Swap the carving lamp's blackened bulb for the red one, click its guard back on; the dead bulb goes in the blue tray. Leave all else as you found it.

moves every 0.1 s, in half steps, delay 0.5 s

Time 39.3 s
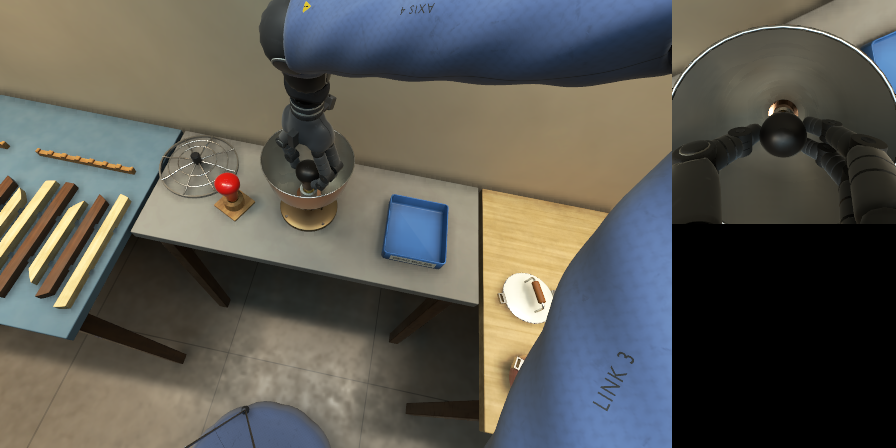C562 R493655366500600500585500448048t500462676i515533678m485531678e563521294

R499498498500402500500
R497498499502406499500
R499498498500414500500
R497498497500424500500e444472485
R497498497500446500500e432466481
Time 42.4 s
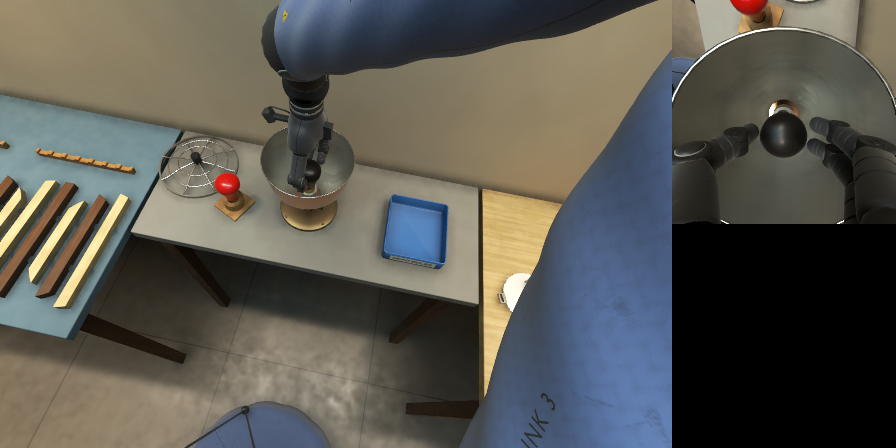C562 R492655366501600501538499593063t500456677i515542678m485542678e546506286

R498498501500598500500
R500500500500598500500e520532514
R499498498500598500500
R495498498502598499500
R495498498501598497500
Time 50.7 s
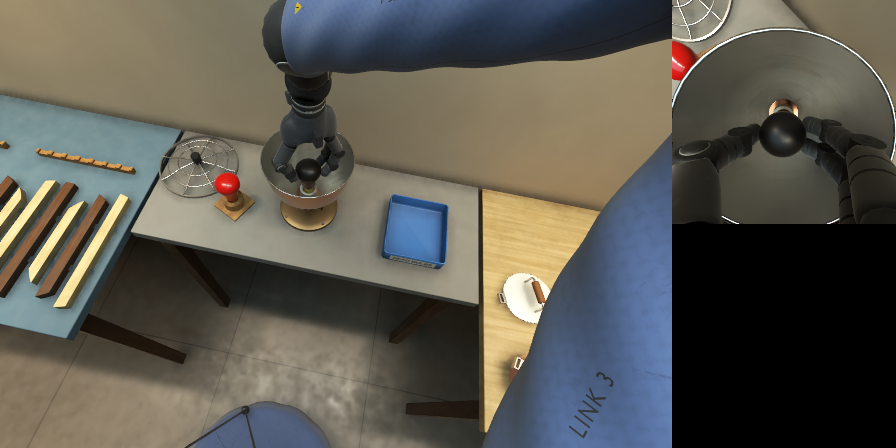C562 R493654366500600500585501552048t500461677i515532678m485531678e553510288

hold
hold
R497498499
hold
hold
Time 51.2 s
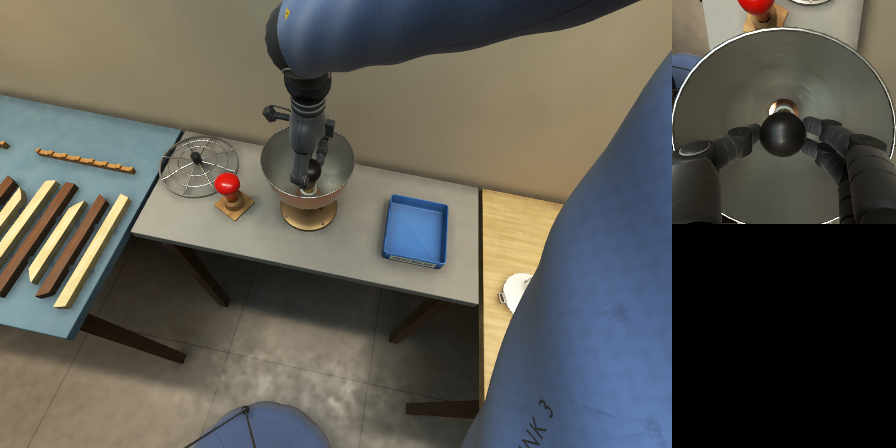C562 R493653366500600500523500597048t500461677i515532678m485531678e539501283

R497496499
hold
hold
R497494499
R497480499
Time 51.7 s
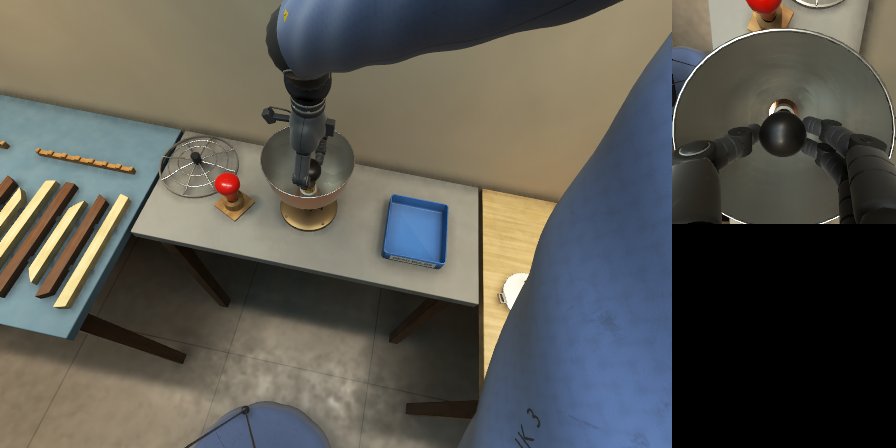C562 R493653366500600501520499598048t500461677i515532678m485531678e538500282

R497462499
R497442499e490478476
R497428499499502498500e487472469
R498412501497508499500e494472464
R503402501500518500500e501470461
R516400497504528499500e518470456
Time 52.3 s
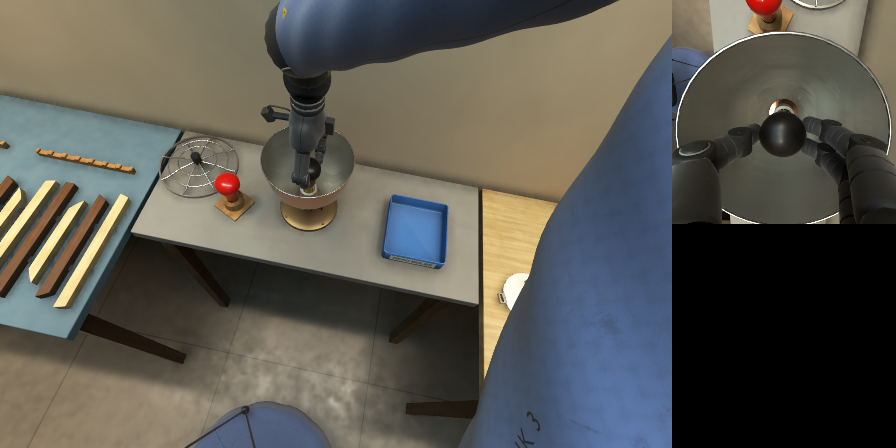C562 R493652366500600501521499598048t500461677i515532678m485531678e538500282

R530410490506534498500e552482461
R559440480512538498500e579492460
R584470473518538498500e605502460
R593488468520538497500e608508456
R595496469521538499500e592504449
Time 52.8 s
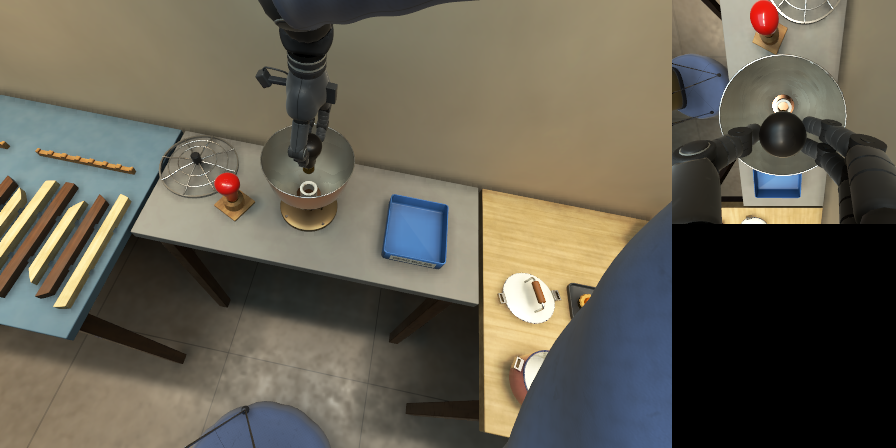C562 R493631367500600501527499596048t500461677i515532678m485531678e537491271

R593496470521536499500
R593496468523536500500
R593498468524538502500
R597500469523536505500e580514437
R595506469525536506500e582520436
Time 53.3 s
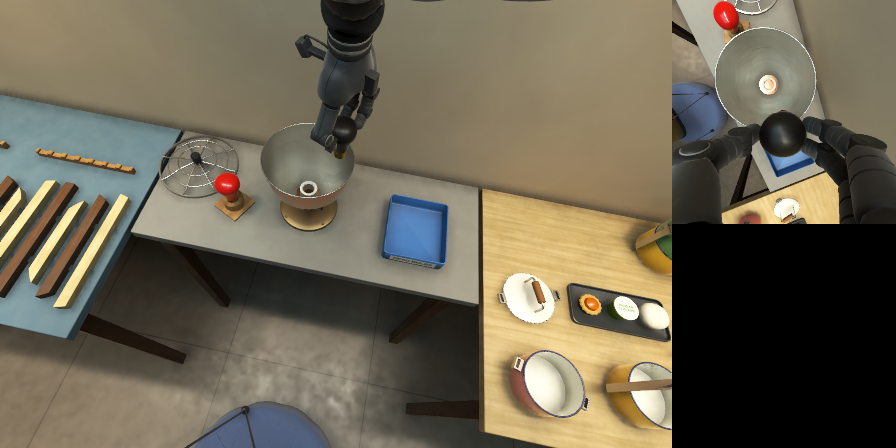C562 R512617361503599514559487580048t500461677i515532678m485531678e560488257

R591518469527536505500e597540445
R581538472530534507500e610562464
R568562476532532508500e615582484
R545582482533532510500e612604512
R525594487532532512500e584598535
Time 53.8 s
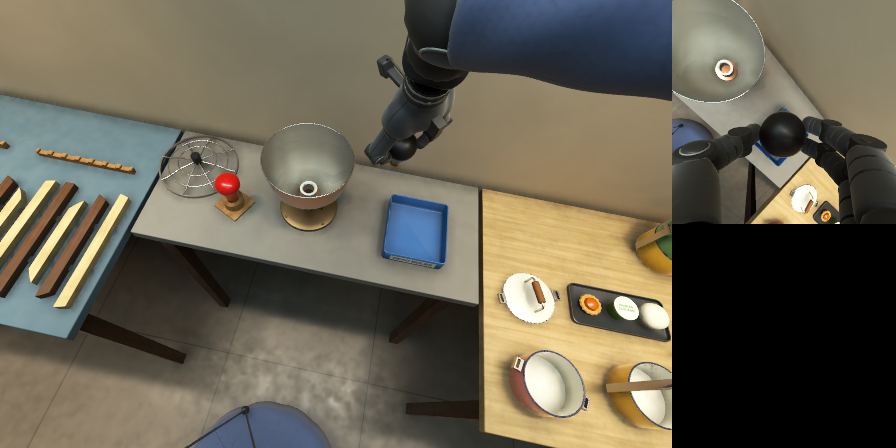C562 R539617354509594533583475550048t500461677i515532678m485531678e583490239

R508600493531530515500e547576551
R495600493529528517500e529566564
R494594494528528520500e525570567
R496584495526526521500e528580562
R497562497520520516500e537586545
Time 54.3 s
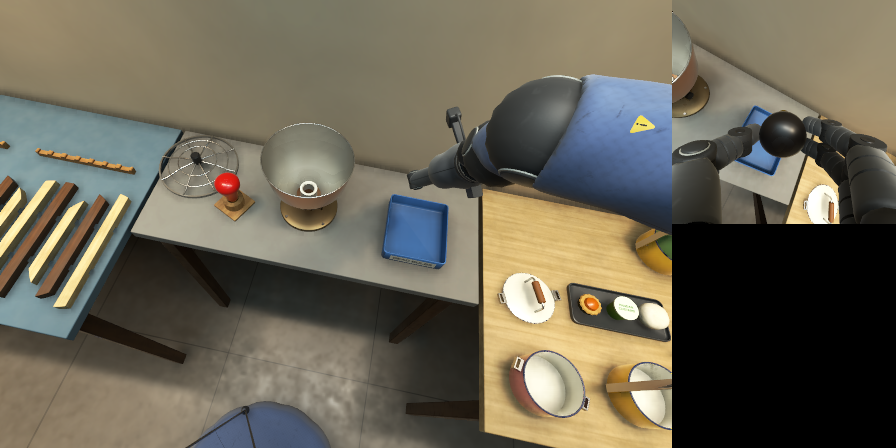C562 R560631347515582555596474513048t500461677i515532678m485531678e612508231

R497540497515516512500e541580528
R497518497507508508500
hold
hold
hold
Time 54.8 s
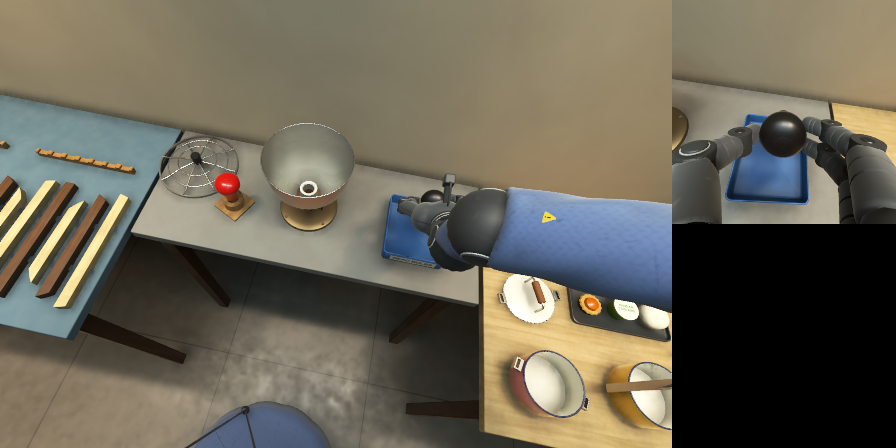C562 R562657347520568570598492481048t500461677i515532678m485531678e620527247

hold
hold
hold
R497498499
hold
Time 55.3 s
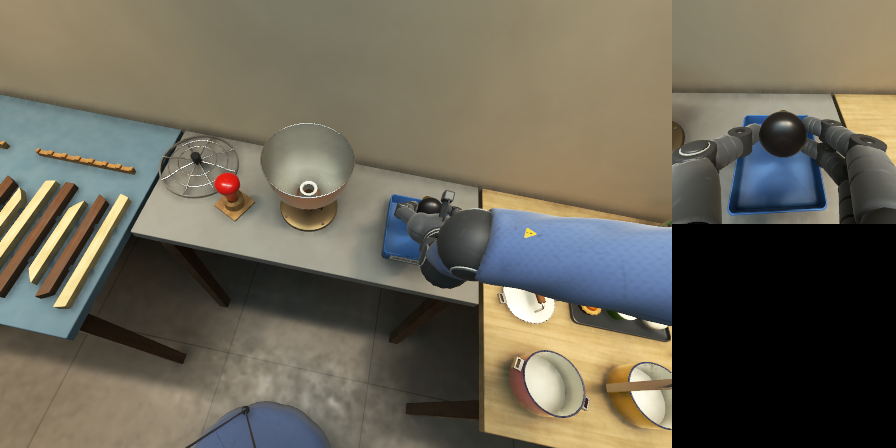C562 R562663347521565573596500473048t500461677i515532678m485531678e624537251

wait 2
R495516498502500499500e520540508
R490536497e529572522
R489552498e534596526
R489556498503502501500e541608520
R494548496e541602507
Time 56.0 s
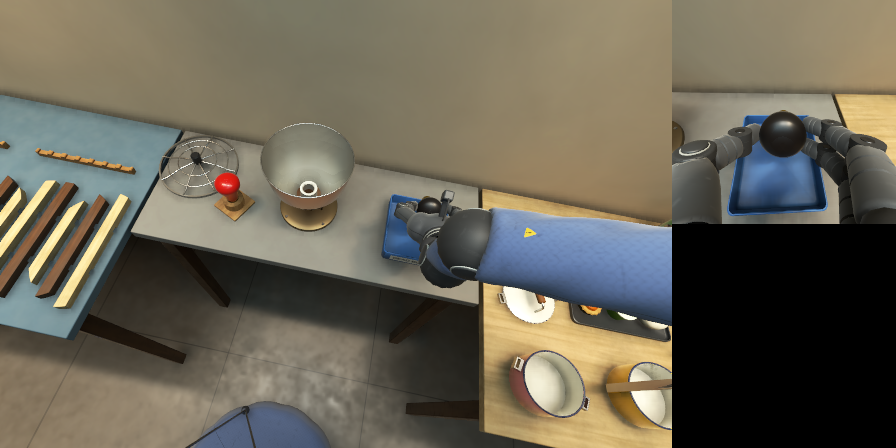C562 R562663347520565573596500473048t500461677i515532678m485531678e625537251

R496536495e537586496
R495526491e527564493
R494520487e524554490
R493518486e520548491
R494518487e518546492
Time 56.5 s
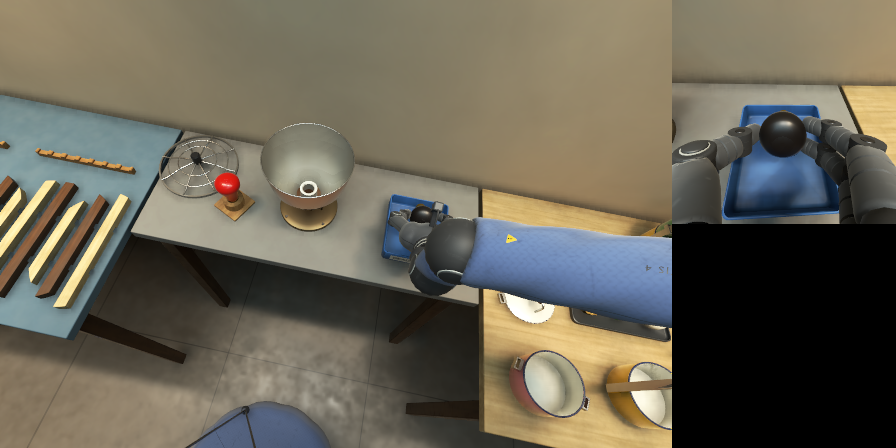C562 R560674347521564574596500473048t500461677i515532678m485531678e630554258

R494518487t500518495i500486497e518542490
R494514487e517538488
R495506491e513528489
Re511516488
R496496499
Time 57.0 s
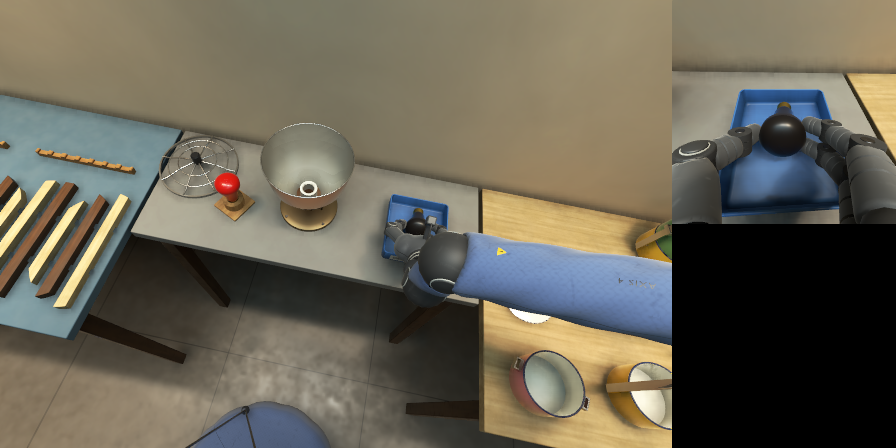C562 R560682344521564574596500472047t500461677i515531678m485531678e635570259

hold
hold
hold
hold
R495496498
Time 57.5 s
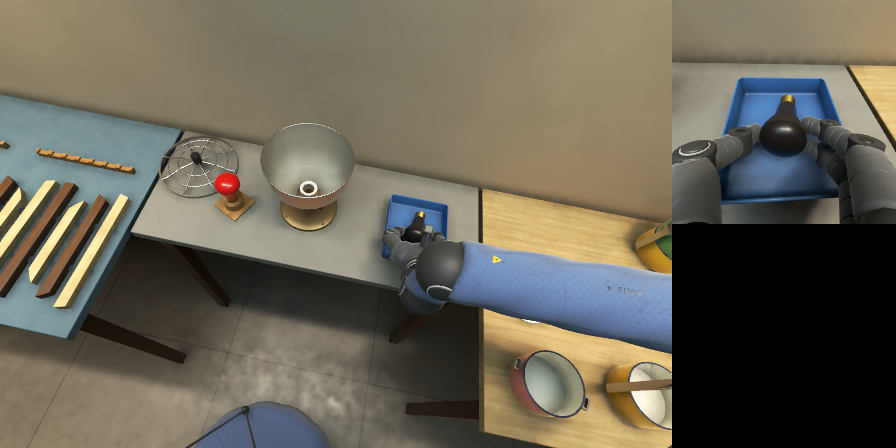C562 R559686342521564574596500472046t500462676i515531678m485532678e637576259

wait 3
Rt500509498i500494498m500493498
Rt500499500i500499500m500499500
Rt500498500i500502500m500501500
Rt500498500i500503500m500503500
Rt500497500i500504500m500504500
Rt500493500i500512500m500510500
Rt500492500m500510500
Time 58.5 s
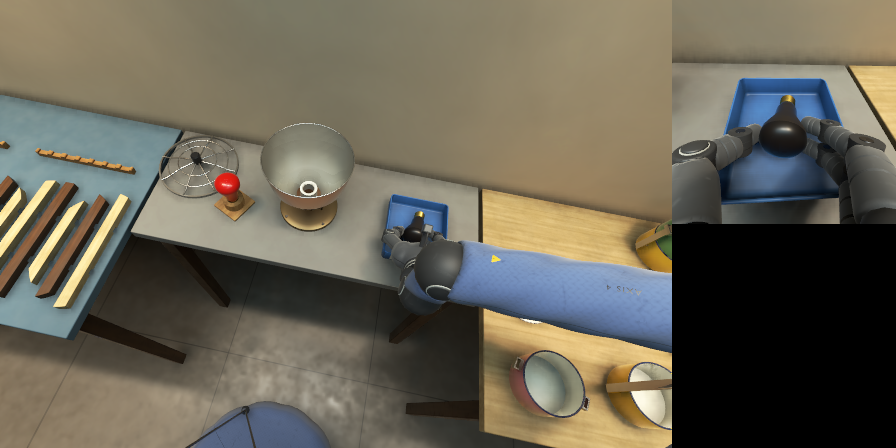C562 R559686342521564574596500472047t500462676i515531678m485532678e637576259

Rt500496500
Rt500501500
Rt500502500
R497486497e511508483
R495468493e511500482
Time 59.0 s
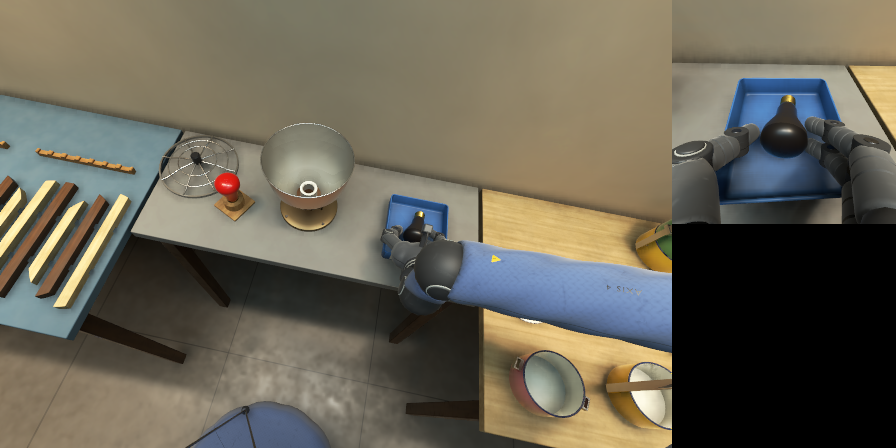C562 R559686342521564574596500472061t500455676i515538678m485539678e637576259

R494444489
R494420487
R494404489498498501500
R496396495497496503500e521452431
R498390501496496506500e525456419
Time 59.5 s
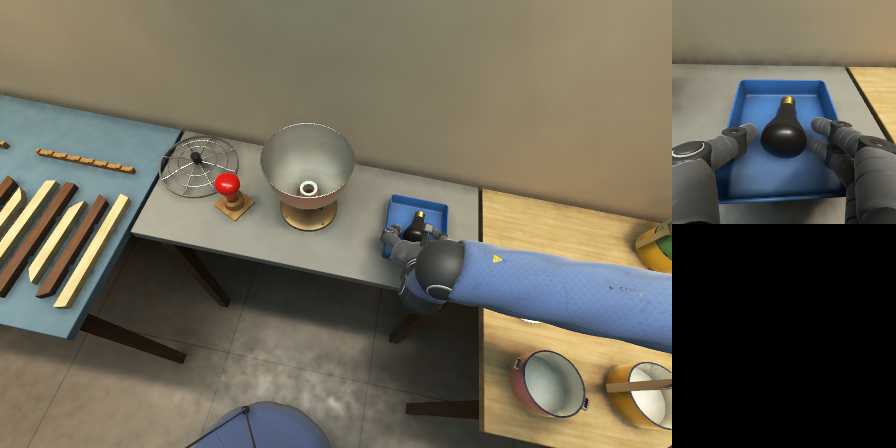C562 R559684342521564574596500473068t500454676i515544678m485544678e637576259

R499390504494494506500e526468417
R493392509493490505500e521476427
R477396514492486501500e509470452
R455410516489480498500e490460482
R430428518487476494500
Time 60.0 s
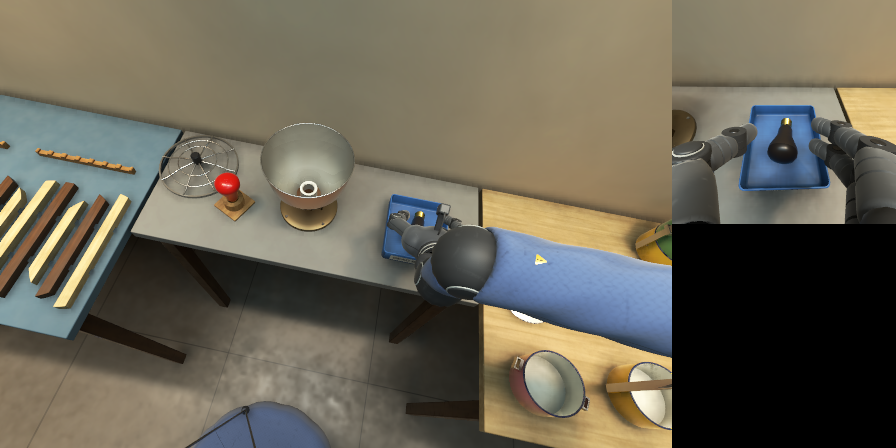C562 R558660340518565574597502475068t500454676i515544678m485544678e638564250

R412450520488472489500
R402472521487472487500e447452561
R397486521487472487500e439454570
R394494518489472487500e438462572
R394498518490472489500e438470570
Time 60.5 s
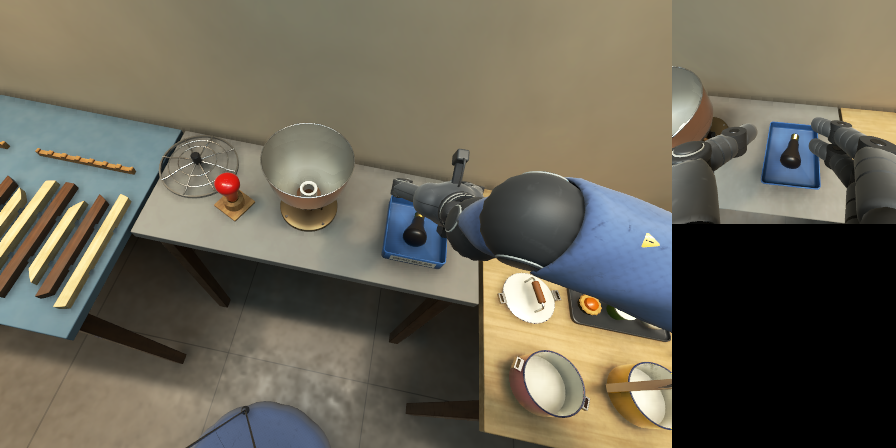C562 R551634343507572569599502488068t500454676i515544678m485544678e639552236

R396496517490470489500e436474565
R396496517490470489500e434478565
R395496519490470489500e429482565
R395498519490470489500e429484563
R394498518490470491500e427488559
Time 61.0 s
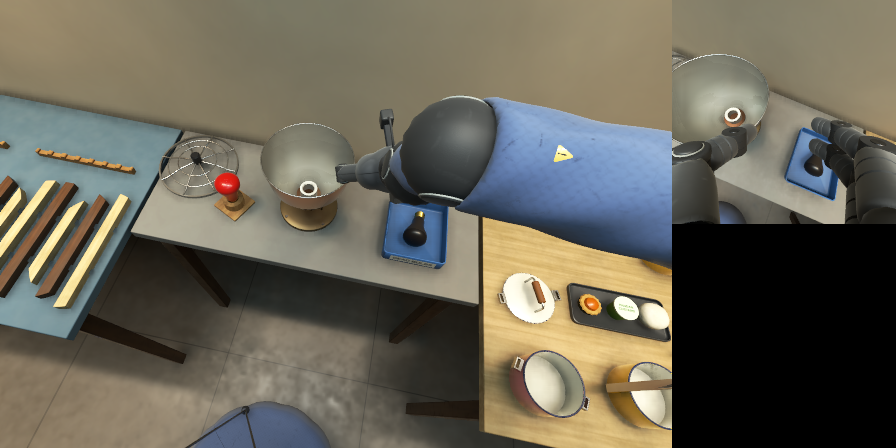C562 R524629349499579561598490515068t500454676i515544678m485544678e622536255

R394496518492470490500e427490557
R395496519492470490500e423494554
R395500519490470491500e421496553
R396504519489470491500e419500553
R398516518486472490500e411506556
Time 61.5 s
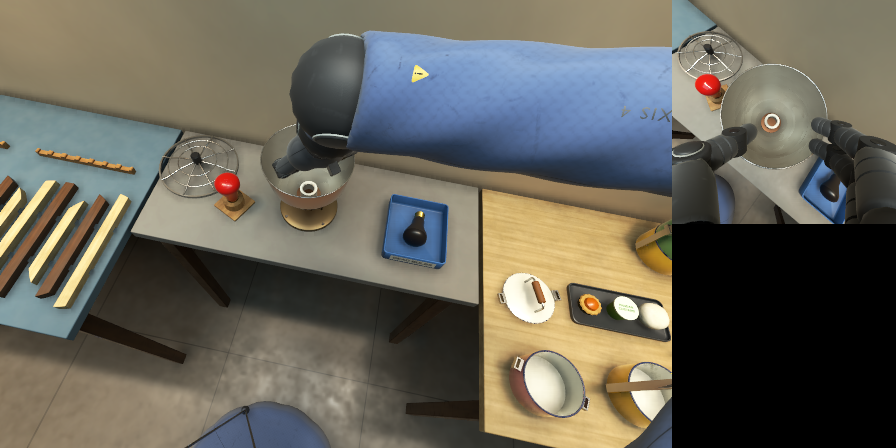C562 R495629355493586551588482543068t500454676i515544678m485544678e600528274

R403532519481472488500e402514559
R415550517474472486500e396524561
R429564514469476485500e396532561
R447572512471478484500
R463572509472480486500
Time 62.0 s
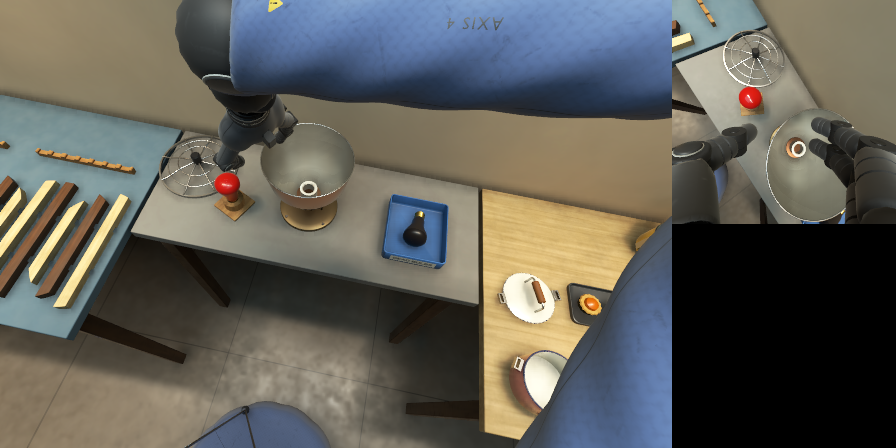C562 R466630361489591539570480568068t500454676i515544678m485544678e576524290

R476560504477484489500
R486542503485488493500
R494522500492492494500
R497508497497496499500
hold
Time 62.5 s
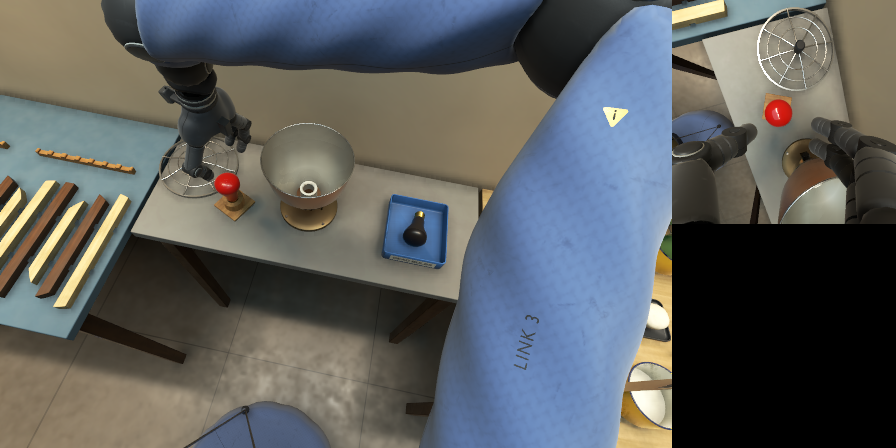C562 R446647365496599511549493587068t500454676i515544678m485544678e547530306

hold
hold
hold
hold
R497498499
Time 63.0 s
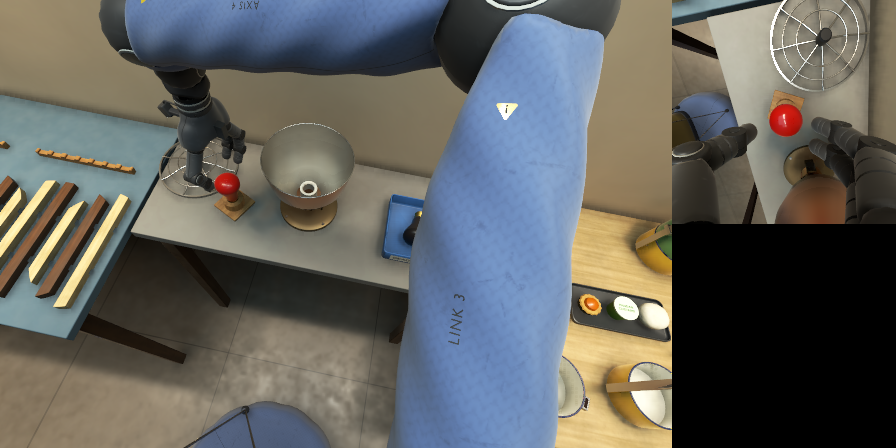C562 R444655365500600500541500591068t500454676i515544678m485544678e535536312

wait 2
R500516500t500501500i500499500m500499500
R502536499
R502548499
R500550500
R499544498
R499532498
R499516496
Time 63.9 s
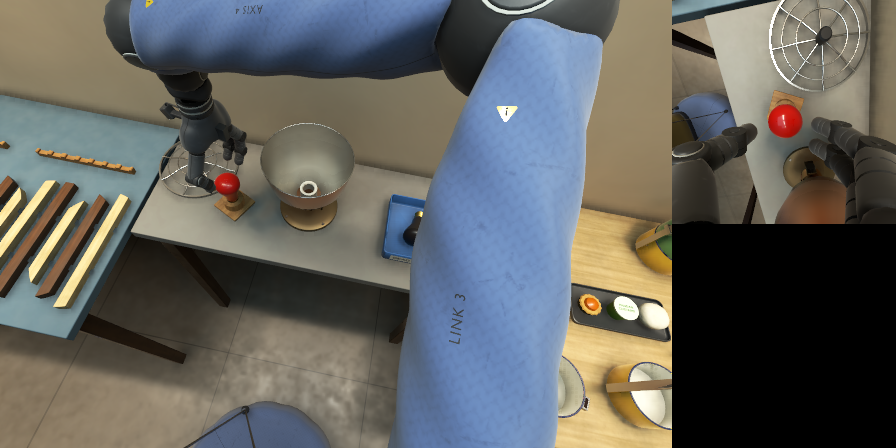C562 R445658365500600500542500591067t500454676i515544678m485544678e535537312

hold
R497496499
hold
Rt500504500i500496500m500496500
Rt500505500i500495500m500495500
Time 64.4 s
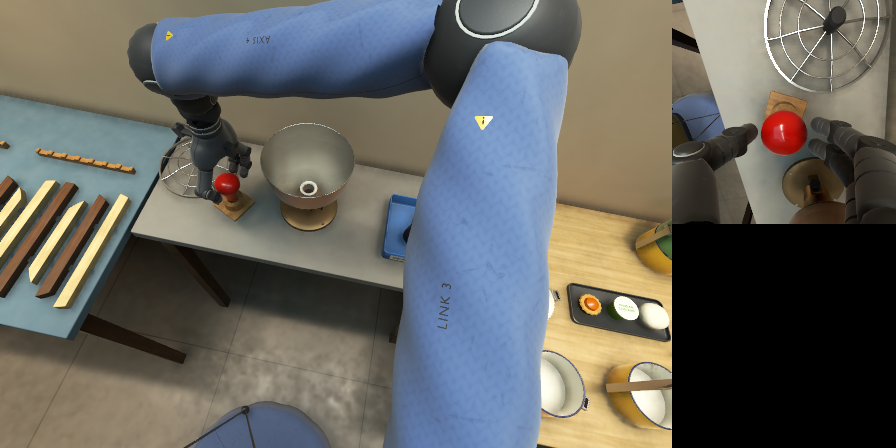C562 R445670365500600500542500591066t500455676i515544678m485544678e535544316

Rt500505500i500495500m500495500
Rt500505500i500495500m500495500
Rt500505500i500495500m500495500
Rt500505500i500495500m500495500
Rt500501500i500499500m500495500
Rt500499500m500495500
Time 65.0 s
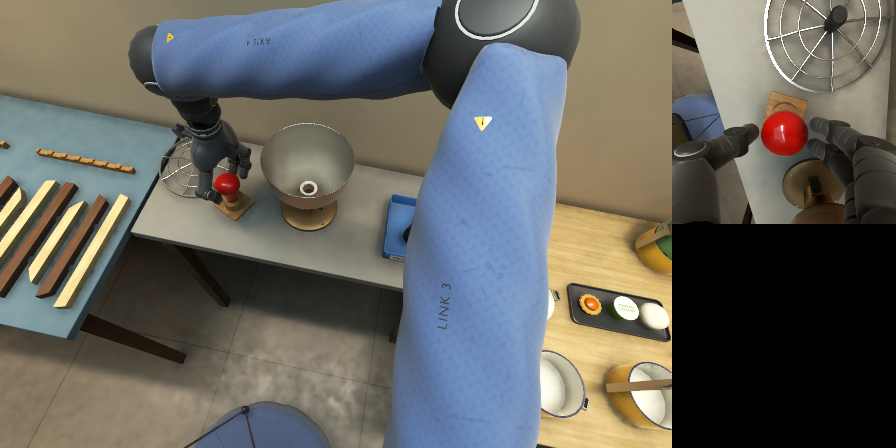C562 R445670365500600500542500591061t500457677i515541678m485541678e535545316

Rt500504499i500497499m500498499
Rt500511498i500492498m500495499
Rt500517496i500488498m500491498
Rt500517495i500487497m500489497
R497496499t500517496i500486497m500488497
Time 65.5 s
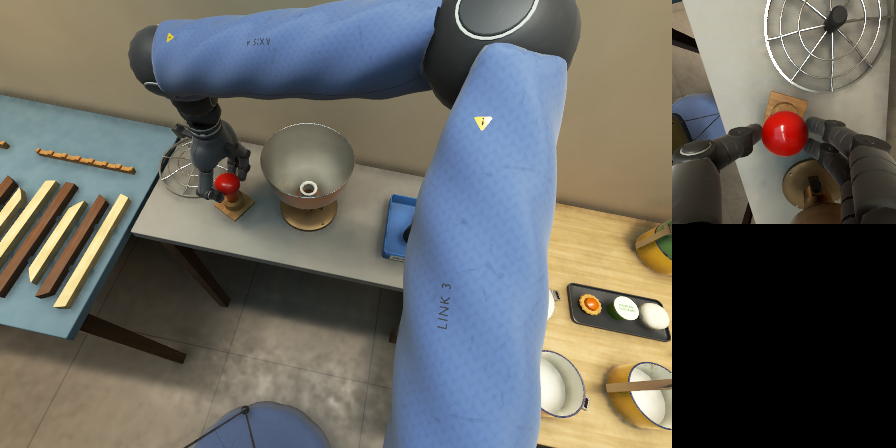C562 R445670365500600500542500591051t500462677i515537679m485535678e535545316

R497480499t500516496
R497462499
R497444499499500498500
R497432497
R497416499
R497404499e493444468
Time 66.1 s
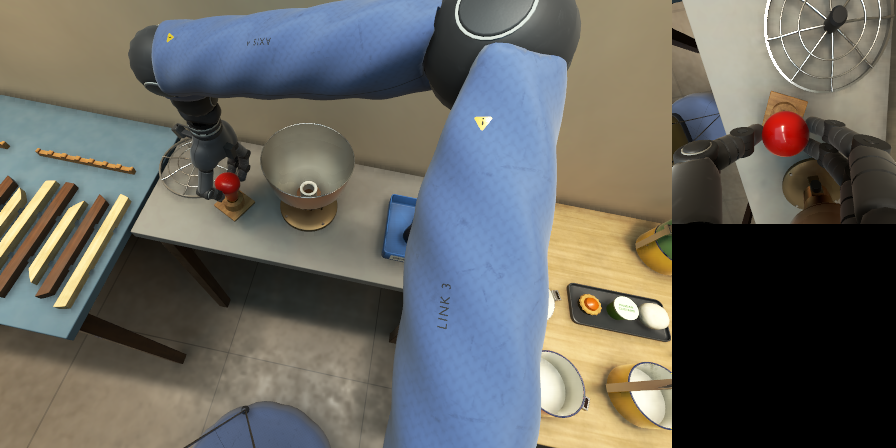C562 R445670365500600500542500591048t500464676i515536678m485534678e535545316

R497396499500502500500e479420452
R499396498500504500500e479422450
R510396499500504500500
R525404500499506498500e501440453
R551418501499508498500e511436445
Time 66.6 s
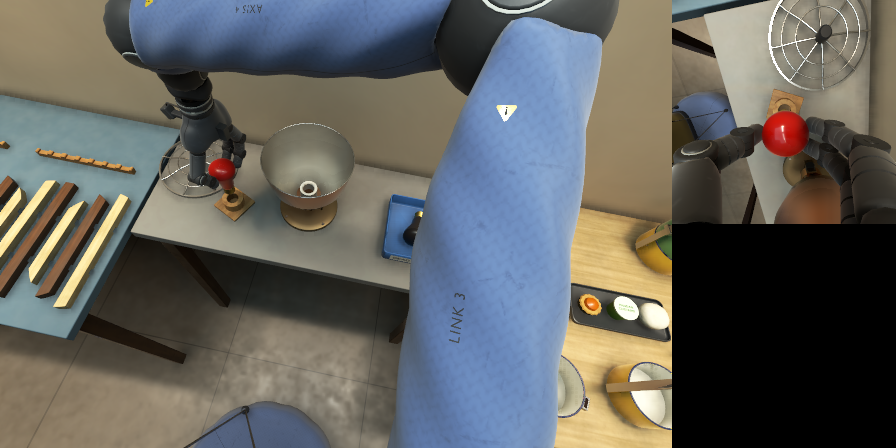C562 R445654365500600500542500591048t500464676i515536678m485534678e535535311

R572434500500508500500e534452452
R589458501500508500500
R598480502500508500500
R600494501499508498500
R600500501499508498500
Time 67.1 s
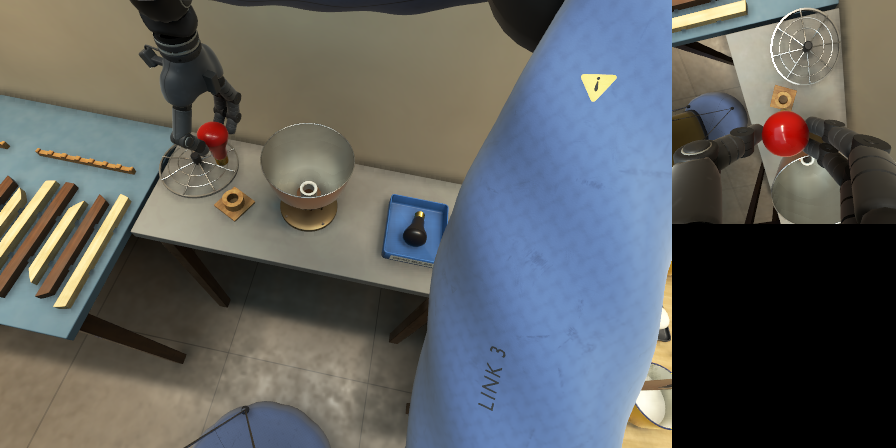C562 R448626365500600500545500589048t500464676i515536678m485534678e534515297

R594516502499506498500
R585536502499506498500
R558564501500508500500
R529586498500508500500
R510590499499506498500
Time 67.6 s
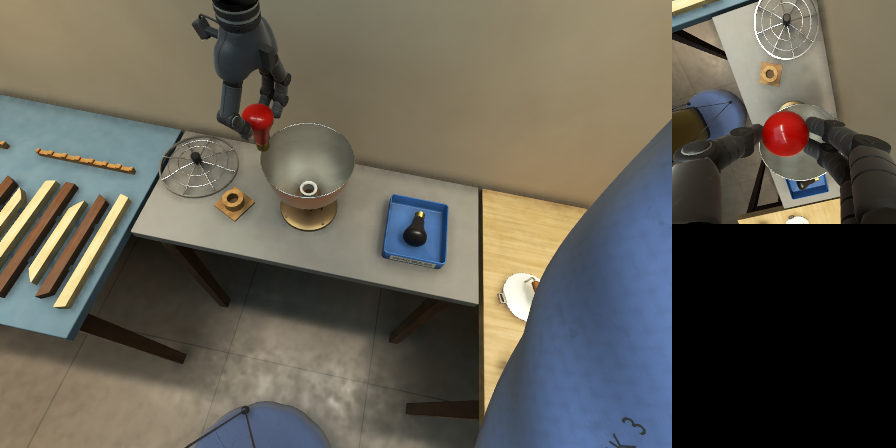C562 R473617366500600500552500586048t500464676i515536678m485534678e550507287

R499582498499504498500
R497560497
R497536497
R499516496
hold
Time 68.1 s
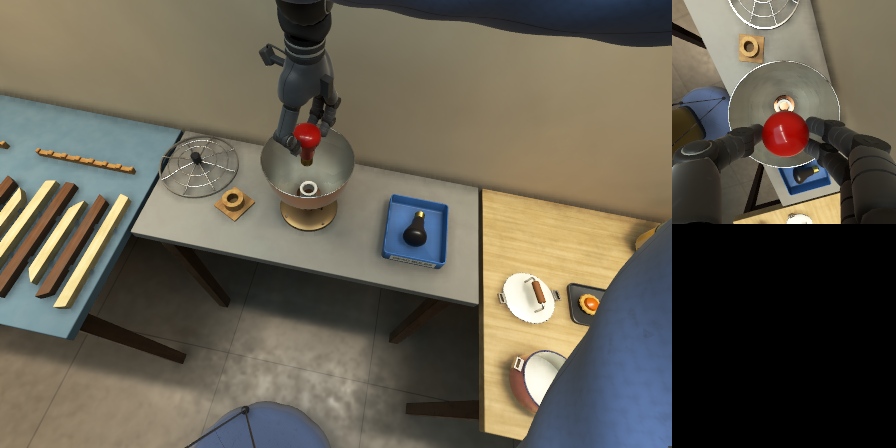C562 R493631367500600500557500582048t500464676i515536678m485534678e566515287

hold
hold
hold
R497504499502492499500
R497512497503482501500
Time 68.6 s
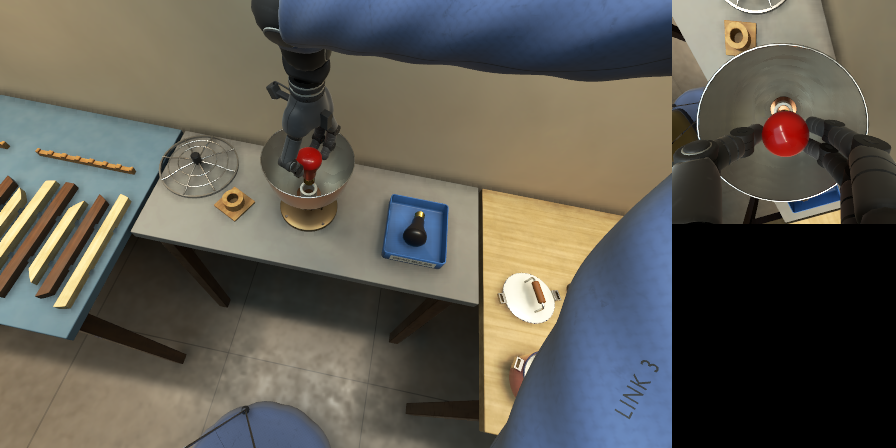C562 R493646366501600499559500581048t500464676i515536678m485534678e567523293

R497516497501474502500e497502503
R497516499500468500500e483490500
R493512498502470499500e445448481
R495508498502474499500e409412462
R499502496500476500500e392410457
R501504497500480500500e399432465
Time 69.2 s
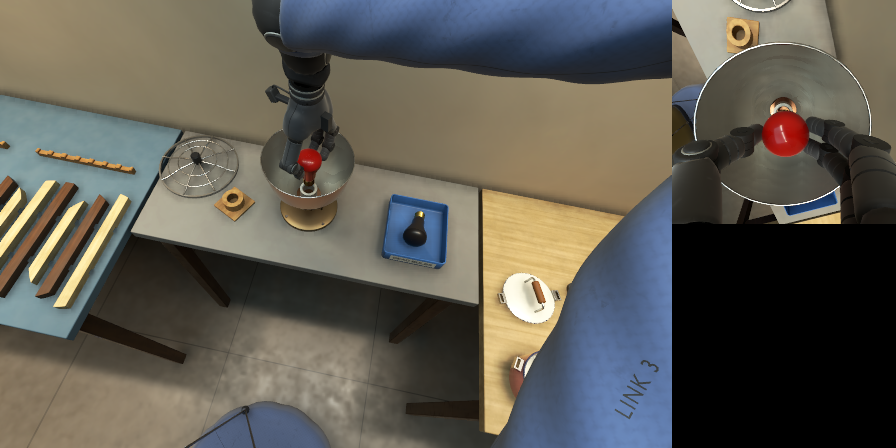C562 R493647366500600500553500585048t500464676i515536678m485534678e568523293

R501510497501482502500e418458476
R501512497e455484492
R499510498e489502506
Re503508509
hold
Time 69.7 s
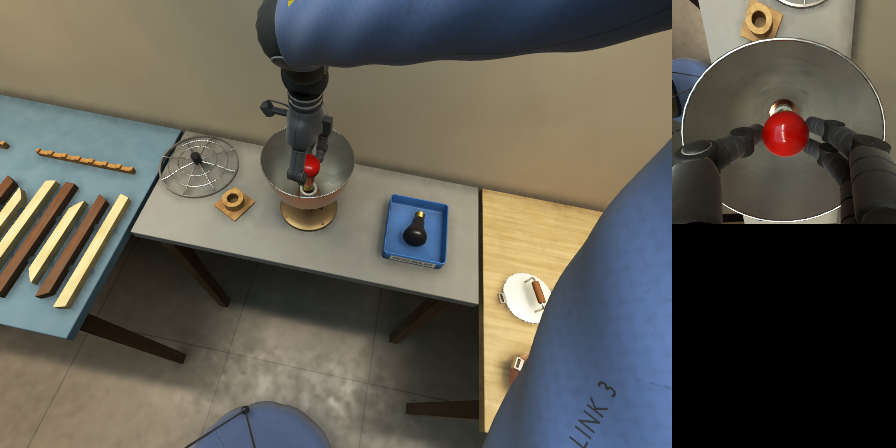C562 R492651366501600500529499596048t500464676i515536678m485534678e549507286

R496500501
hold
R496500501500506500500
R496500501500542500500
R496500501502582499500e569546529
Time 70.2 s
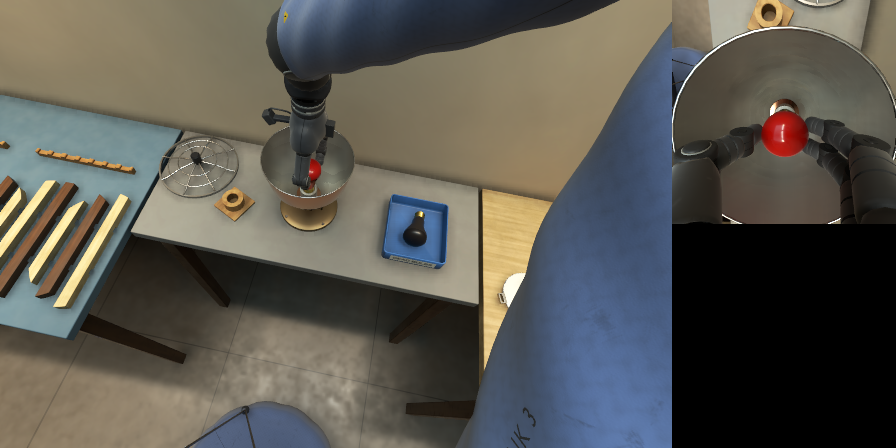C562 R493654366500600500521500598048t500464676i515535678m485533678e538501283

R496500501502600499500e589562537
R499500503500602500500
R497500503500600500500
R496500501502600499500
R496500501502600499500
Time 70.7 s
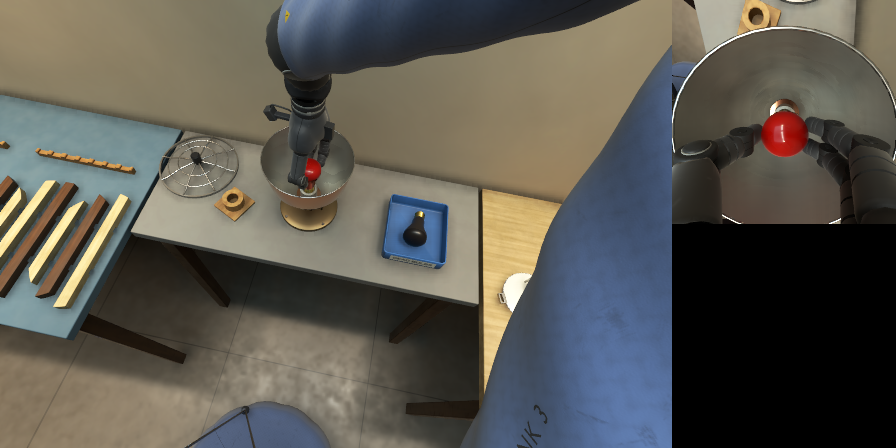C562 R493654366500600500542500591048t500464676i515535678m485533678e540502284

R499500503500600500500e526534521
R499500503500600500500
R499500503499602498500
R501500502500600500500
R501500502502600499500e524534515
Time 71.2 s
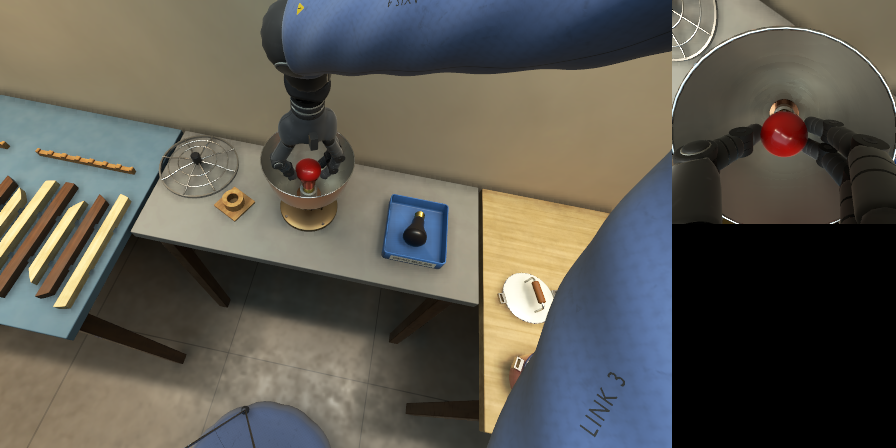C562 R493654366499600501598500519048t500463676i515534678m485533677e557514290

R503500501499600498500
R501500502500600500500
R503500501500600500500e522536516
R502500499500600500500
R502500499499600498500
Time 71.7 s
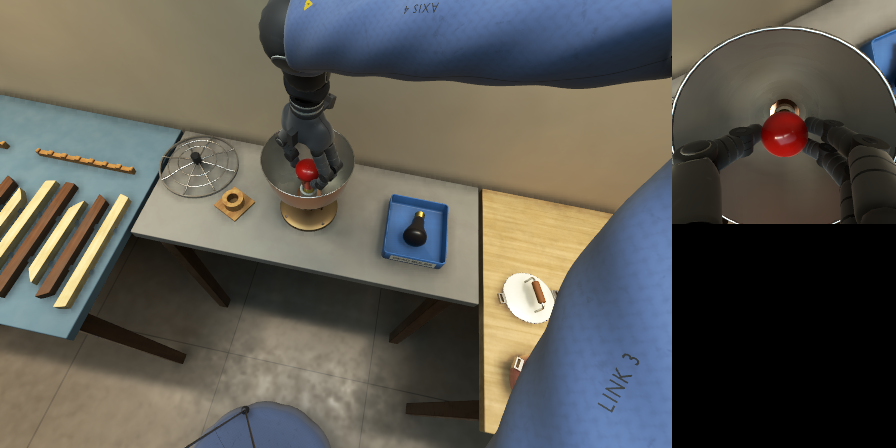C562 R492654366499600501573501432048t500463676i515534678m485533677e565523294

R501500497499602498500e515532514
R501500497500600500500
R501500497500600500500
R501498497500600500500e513532513
R501500496500598500500
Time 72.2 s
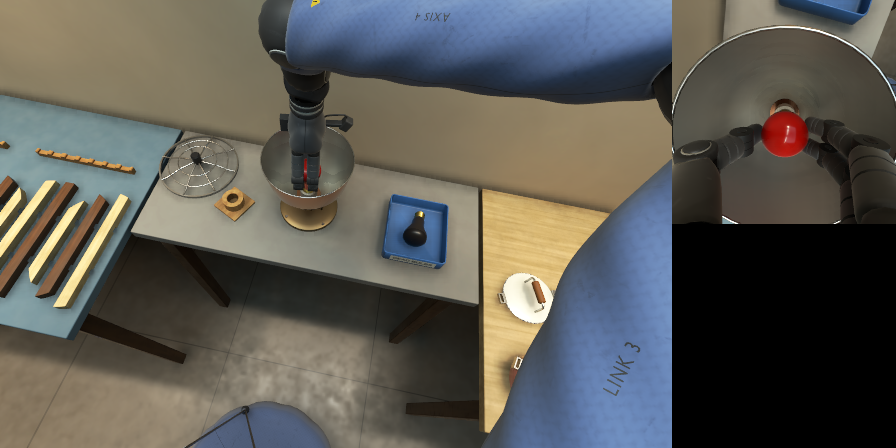C562 R492654367499600501488501401048t500463676i515535678m485533677e571531297

R499500496500596500500
R499498496500596500500e508528512
R499500496498596501500
R497500497498594501500
R497498497500594500500e508528510
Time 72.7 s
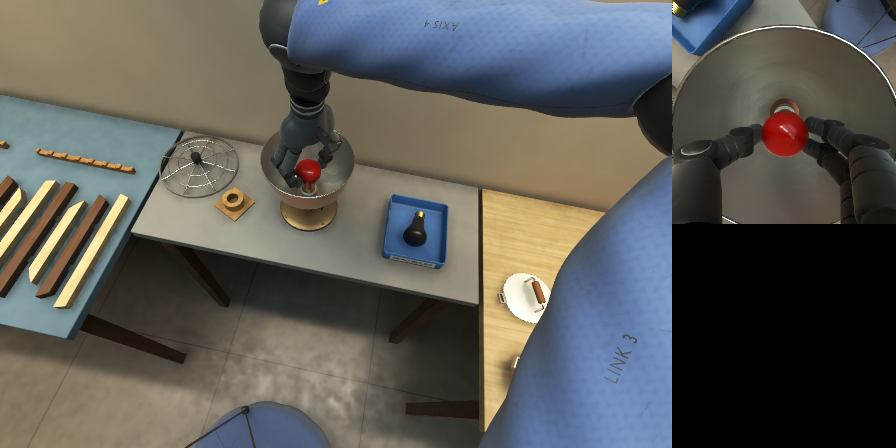C562 R493655367499600501412500452048t500463676i515535678m485533678e575539300

R497498497500594500500
R495498498500596500500e507526508
R495498498500594500500
R495498498500594500500
R496498499501590502500e506516504
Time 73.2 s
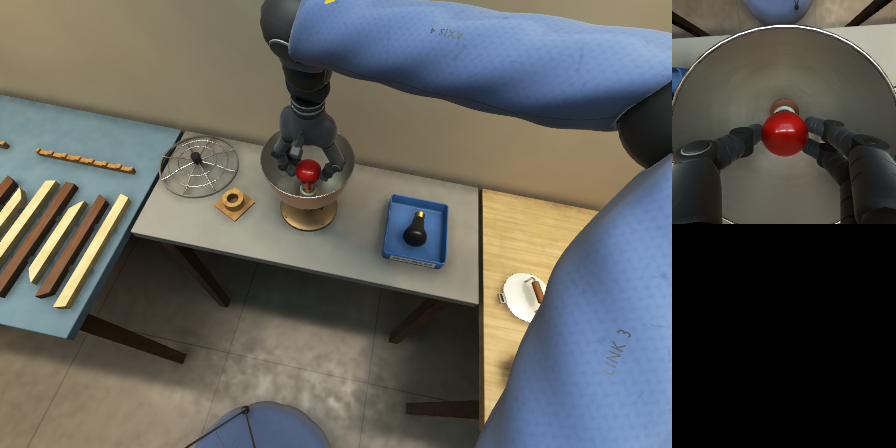C562 R493655367500600501408500539048t500463676i515535678m485533678e579546303

R496498499503574501500e499490496
R496498499502558499500e494484496
R494498500500550500500
R494498502501546502500e516556516
R496498501501530502500e519566519
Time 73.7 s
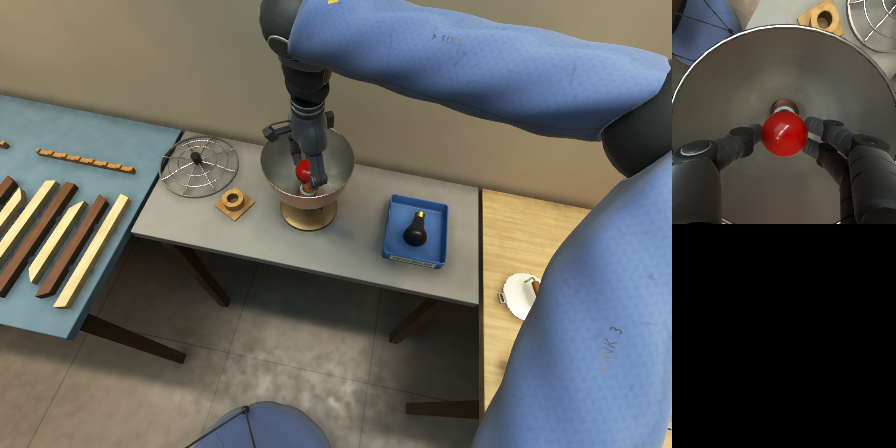C562 R493655366500600500473500596048t500463676i515534678m485533677e580552305

R496498501500512500500
hold
hold
R497498499500500500500
hold
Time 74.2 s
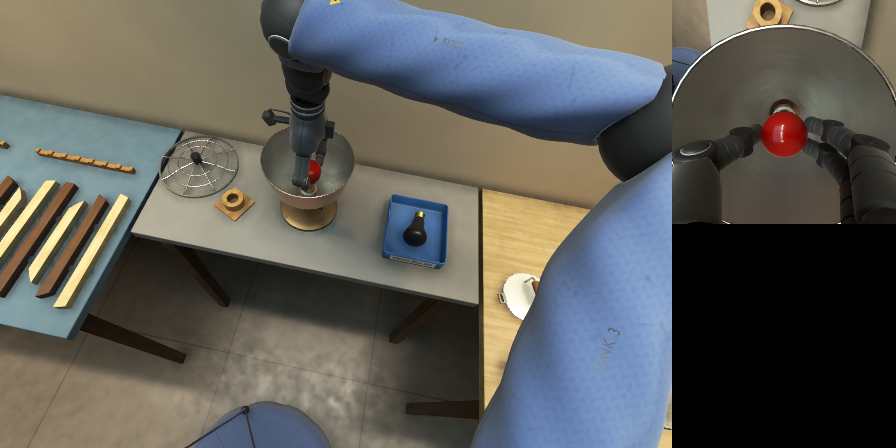C562 R493655366500600500524500597048t500463676i515534678m485533677e581554305

hold
hold
R497498499
hold
hold
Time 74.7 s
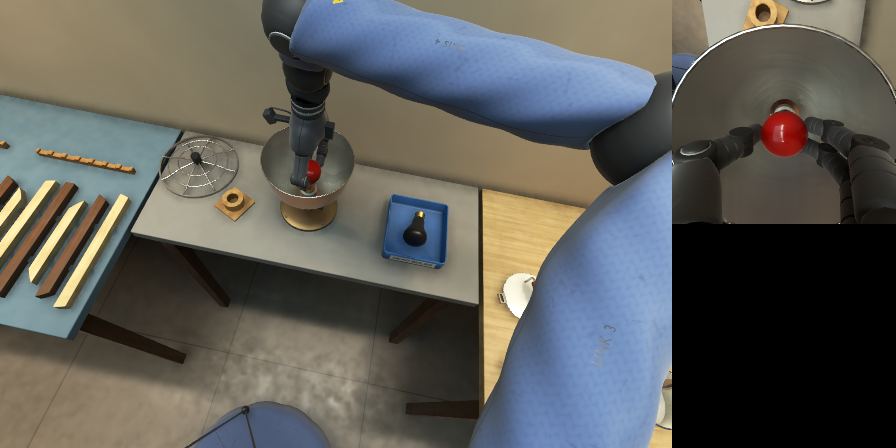C562 R493655366500600499526501596048t500463676i515534678m485533677e582558306

hold
hold
Rt500510498i500494499m500494499
Rt500501500i500499500m500499500
Rt500499500i500501500m500501500
Rt500497500i500502500m500502500
Rt500497500i500504500m500504500
Rt500495500i500506500m500507500
Rm500507500
Rt500498500m500505500
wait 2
R497496499502484499500e499494498
R497498499502448499500e495472491
